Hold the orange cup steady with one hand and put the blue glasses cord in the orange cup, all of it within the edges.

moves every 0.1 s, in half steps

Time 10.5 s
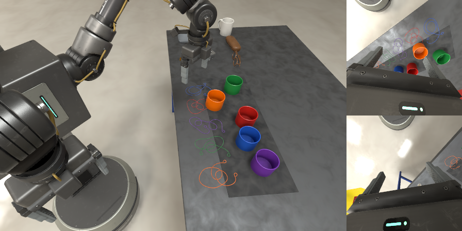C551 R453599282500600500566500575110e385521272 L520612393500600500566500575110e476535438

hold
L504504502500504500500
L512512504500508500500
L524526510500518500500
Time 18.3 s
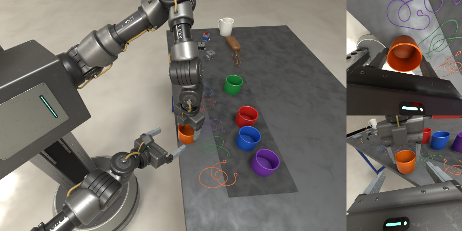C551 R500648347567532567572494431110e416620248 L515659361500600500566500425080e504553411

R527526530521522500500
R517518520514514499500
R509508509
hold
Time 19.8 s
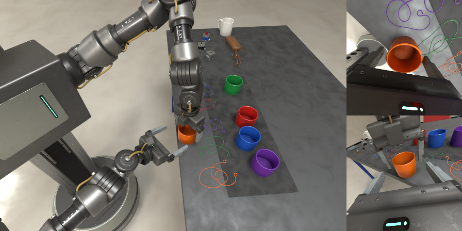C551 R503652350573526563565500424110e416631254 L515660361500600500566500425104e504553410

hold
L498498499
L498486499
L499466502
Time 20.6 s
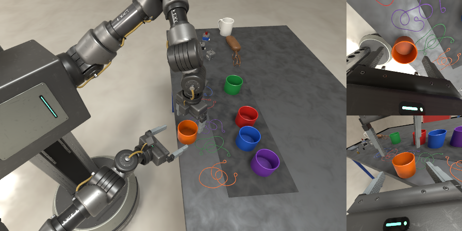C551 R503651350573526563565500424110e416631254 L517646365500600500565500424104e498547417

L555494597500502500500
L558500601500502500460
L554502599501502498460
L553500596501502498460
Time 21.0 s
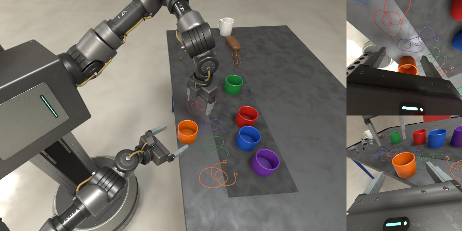C551 R503652350573526563565500424110e416631254 L528645385500600499564499424087e495551433

L555502597503502499460
L556506600503502499460
L556510600503502499460
L554510599
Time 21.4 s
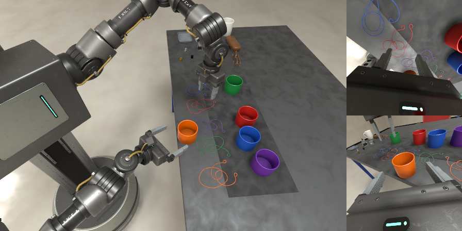C551 R503652350573526563565500424110e416631254 L538646404500600499563500423064e492555441

L553516596
L550528590
R500500500 L536554564501502498500
L520578535
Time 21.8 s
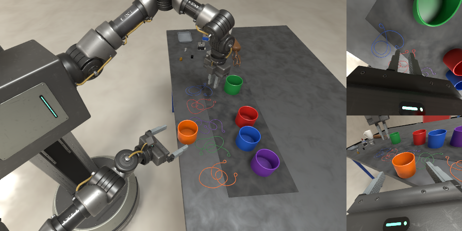C551 R503652350573526563565500424110e416631254 L547652421500600499563500422024e493561444

L509572514
L503550504
L500528500
L498516499
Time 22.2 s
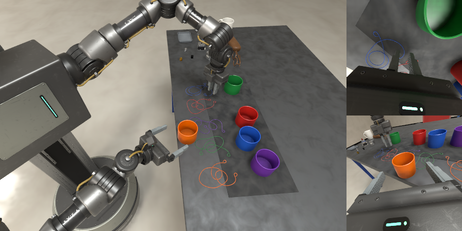C551 R503652350573526563565500424110e416631254 L549664423500600500562500422024e496567445

L500508500
hold
hold
hold
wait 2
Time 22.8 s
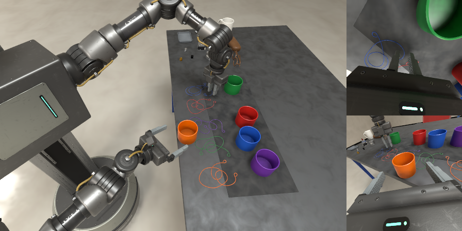C551 R503652350573526563565500424110e416631254 L549665423500600500562500422024e496568445

R510506510
R523510521
R535516532500498500500
R544520537
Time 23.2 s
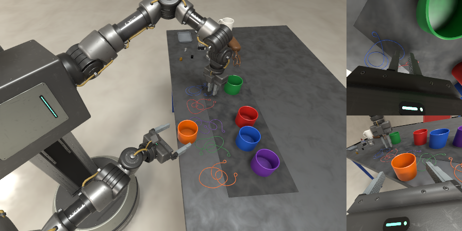C551 R507653354573526563566500425110e418632259 L549665423500600500562500422024e496568445

R547524539 L496504500
R546522538 L494506499502498501500
R537518533501500498500 L493510501
R529514527 L494508499
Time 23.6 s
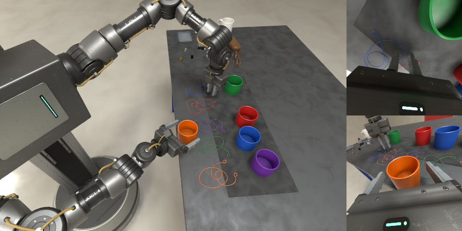C551 R516658362572526564566500425110e422633272 L548666423500600500563500422024e496568445

R518508514 L496506500
hold
hold
R499500497500502500464
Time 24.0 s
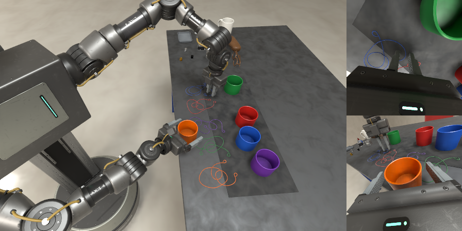C551 R518659364573525564566500425110e423633275 L547667423500600500563500422024e496569446

hold
R498500499500500500500
hold
hold
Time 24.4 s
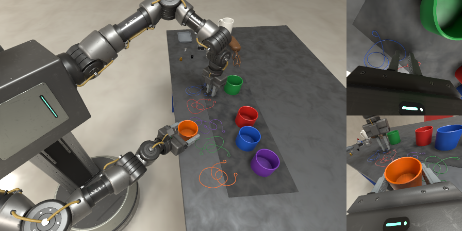C551 R518659364573525564566500425079e423633275 L547667423500600500563500422024e496569446

hold
hold
R500500500500500500494
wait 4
L500502500
L500506500
L498508499
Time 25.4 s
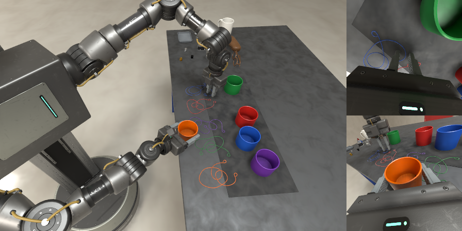C551 R518659364573525564566500425079e423633275 L547667423500600500563500422024e497569445

L498510499
L500510500
L500500500
hold
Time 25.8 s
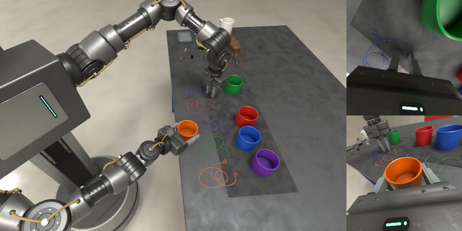C551 R518659364573525564566500425079e423633275 L547668423500600500563500422024e497570446

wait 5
L500500500500500500477
hold
hold
hold
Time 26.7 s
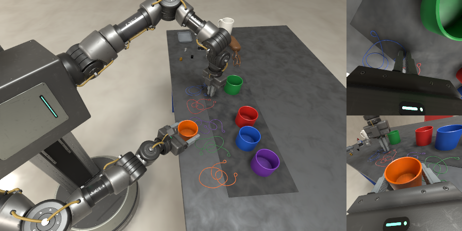C551 R518659364573525564566500425079e423633275 L547668423500600500563500422002e497570446

hold
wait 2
L500500500
hold
hold
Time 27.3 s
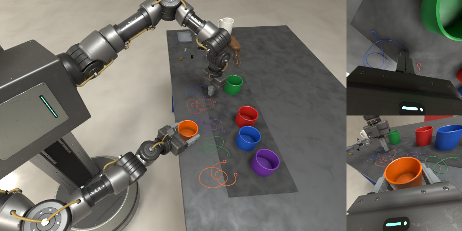C551 R518659364573525564566500425079e423633275 L547668423500600500563500422000e497570446

hold
L493490501
L481480506
L455480512
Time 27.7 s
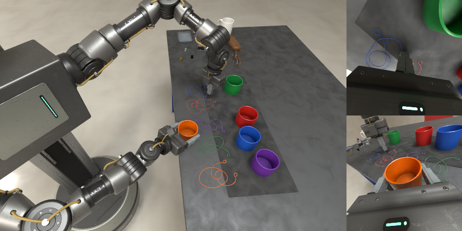C551 R518659364573525564566500425079e423633275 L545666424500600500563500422000e495569447

L431488520
L419496520
L424502519500502500500
L445508514
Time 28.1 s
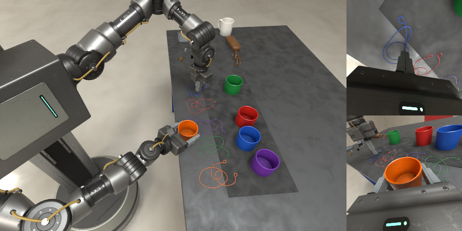C551 R518659364573525564566500425079e423633275 L530665428501600500563500422000e485569459

L468510508499500502540
L486508504499500502540
L496504503500500500540
L499500502500500500540
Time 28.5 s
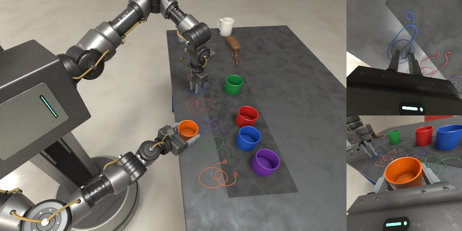C551 R518659364573525564566500425079e423633275 L528667429500600500563500422032e483568461

L500498500500500500540
L500498500500500500540
L500500500500500500533
hold
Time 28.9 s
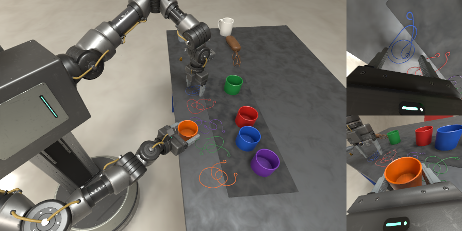C551 R518659364573525564566500425079e423633275 L528667429500600500563499422086e483568461

hold
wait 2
L497500501
L495500504
L495498504
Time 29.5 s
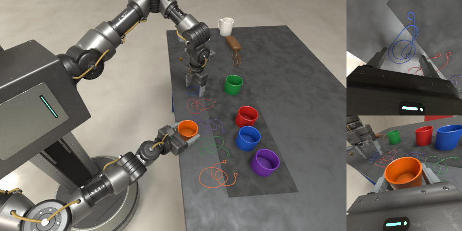C551 R518659364573525564566500425079e423633275 L527667429500600500563499422086e483568461

L495498504
L495500504
L495500504
hold
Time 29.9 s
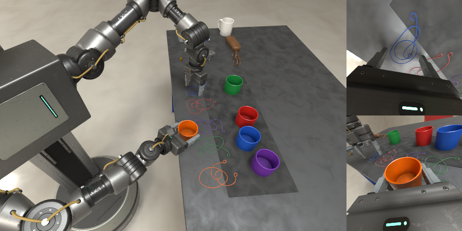C551 R518659364573525564566500425079e423633275 L526666430500600499563499422086e482567461

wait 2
L500502500
L501504503502500501500
L500508504
L499510502
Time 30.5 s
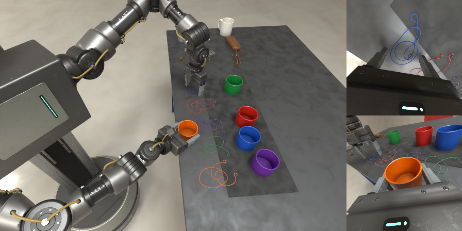C551 R518659364573525564566500425079e423633275 L526667431500600500563500422086e482568461

L499510502
L500510500
L500510500
L500500500
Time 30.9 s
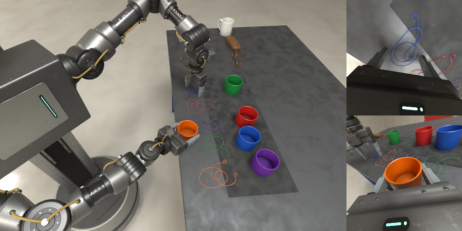C551 R518659364573525564566500425079e423633275 L526669431500600500563500422086e482569461

hold
hold
hold
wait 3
L498500499500498500496
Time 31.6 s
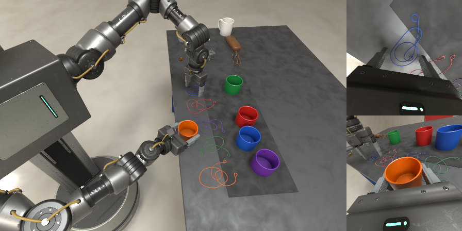C551 R518659364573525564566500425079e423633275 L526669431500600500563500422086e482569461

hold
hold
L500500500
L500500500500502500496
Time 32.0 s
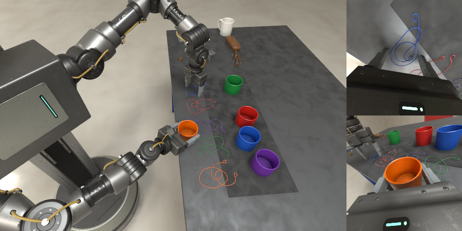C551 R518659364573525564566500425079e423633275 L526669431500600500563500423078e482569461

hold
L500500500500500500496
hold
L500500500502500501496
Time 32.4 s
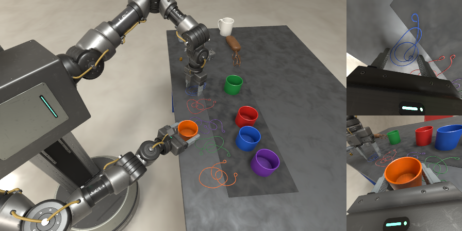C551 R518659364573525564566500425079e423633275 L526669431500600500563500422070e482569461

hold
L500500500500500500496
hold
L500500500500500500496
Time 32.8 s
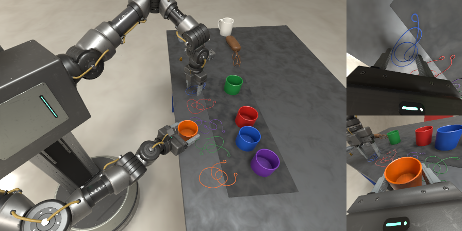C551 R518659364573525564566500425079e423633275 L526669431500600500563500422062e482569461

hold
L498500499500500500496
hold
L500500500500500500496
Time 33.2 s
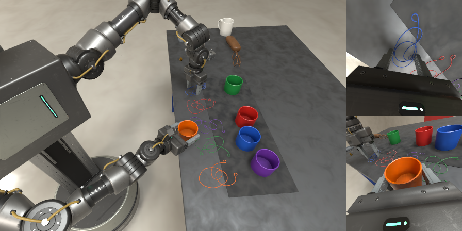C551 R518659364573525564566500425079e423633275 L526669431500600500563500422054e482569461

L500500500
L500500500500500500496
hold
L500500500500500500496
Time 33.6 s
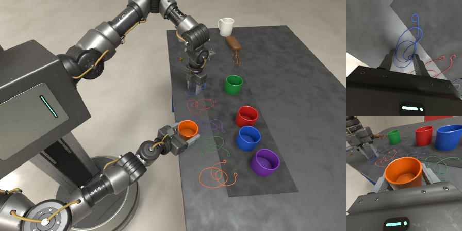C551 R518659364573525564566500425079e423633275 L526669431500600500563500422046e482569461

hold
L500500500500500500496
hold
L498500499500500500496
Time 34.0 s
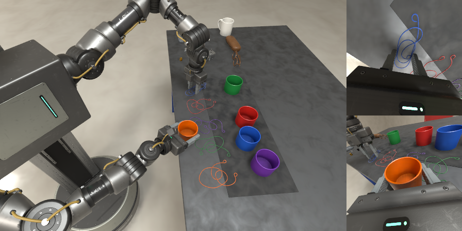C551 R518659364573525564566500425079e423633275 L526669431500600500563500422038e482569461

hold
L500500500500500500496
hold
L500500500500500500496
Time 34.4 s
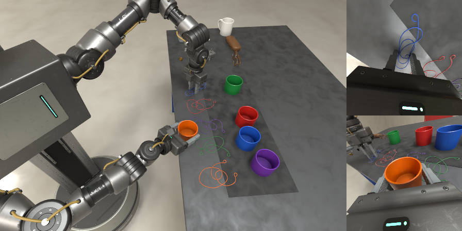C551 R518659364573525564566500425079e423633275 L526669431500600500563500422030e482569461

hold
L498500499500500500496
hold
L500500500500500500496
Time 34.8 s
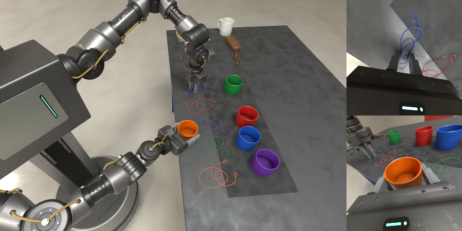C551 R518659364573525564566500425079e423633275 L526669431500600500563500422022e482569461

hold
L500500500500500500496
hold
L500500500500500500496
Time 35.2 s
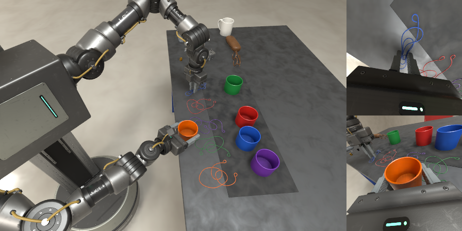C551 R518659364573525564566500425079e423633275 L526669431500600500563500422014e482569461

hold
L500500500500500500497
hold
L498500499500500500497
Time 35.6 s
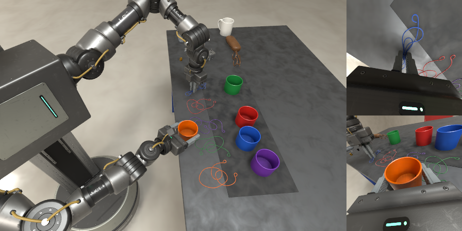C551 R518659364573525564566500425079e423633275 L526669431500600500563500422007e482569461

hold
L500500500500500500497
hold
hold
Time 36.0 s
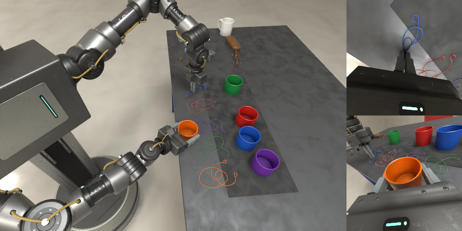C551 R518659364573525564566500425079e423633275 L526669431500600500563500422004e482569461

hold
hold
L498488499500500500506
L499474497
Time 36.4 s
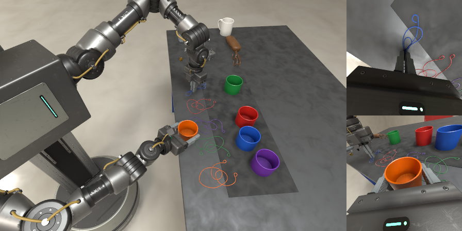C551 R518659364573525564566500425079e423633275 L526668431500600500563500422004e482568461

L500448496
L499426493
L498408487502498501500
L497406480502496501500
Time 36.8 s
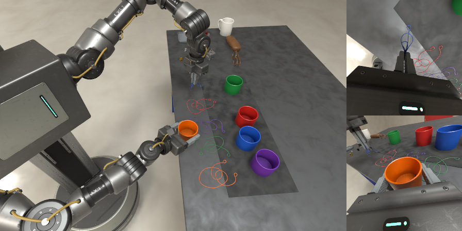C551 R518659364573525564566500425079e423633275 L526652429500600501564500423004e479560460

L494410477500496500500
L494418477500496500500
L496438482
L498460487499498502500
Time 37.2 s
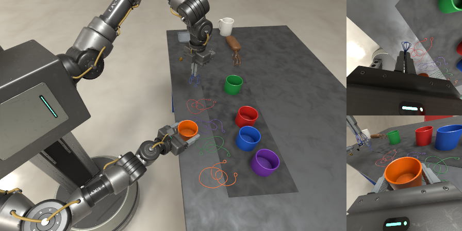C551 R518659364573525564566500425079e423633275 L525637425500600501565500424004e475550456

L499482493
L501494498
hold
hold
